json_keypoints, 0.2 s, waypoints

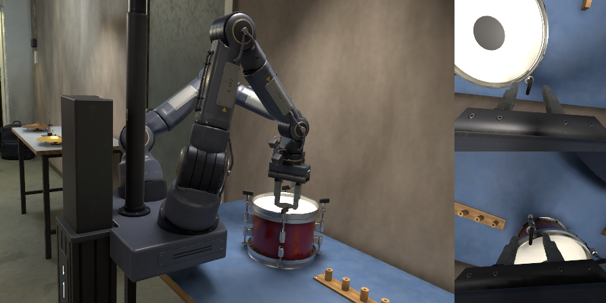R 349 -220 215, 0 0 -100, -43 90 0, 46. L 519 -44 214, 0 0 -100, -3 100 0, 46. Base. Camera -455 -999 575, 58 79 -19, 81 -59 6
{"right": {"points": [348.8, -219.9, 334.8, 362.9, -249.3, 214.7, 334.5, -189.9, 214.9]}, "left": {"points": [519.7, -44.1, 333.7, 518.4, -11.2, 213.6, 520.5, -77.0, 213.7]}, "base": [0.0, 0.0, 0.000]}

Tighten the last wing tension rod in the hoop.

{"right": {"points": [356.1, -224.7, 350.7, 381.7, -247.7, 230.5, 329.7, -201.0, 230.8]}, "left": {"points": [512.8, -38.4, 349.2, 498.5, -6.4, 229.2, 526.2, -70.5, 229.2]}, "base": [0.1, 0.0, 0.000]}
